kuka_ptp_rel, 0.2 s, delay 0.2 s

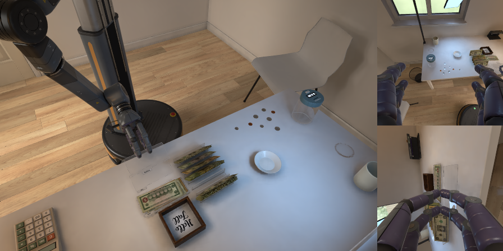R joints -20 79 -64 104 -41 -78 -22, 317 -563 70, 64 -64 -43, -31 31 -90, 0, tips 22 -7 175, 22 7 175, -22 8 175, -22 -7 175. L joints 32 32 -22 126 58 -85 89, 660 72 520, 48 -58 -66, -78 -63 -1, 151, tips 22 88 176, 22 -88 176, -22 -88 176, -22 88 176. Torso joints 797. Camera 618 -1035 836, -16 64 -75, 97 25 1

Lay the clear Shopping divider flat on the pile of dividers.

R: PTP_REL {A1 1.72, A2 1.36, A3 1.54, A4 -3.00, A5 2.09, A6 6.38, A7 -0.34}
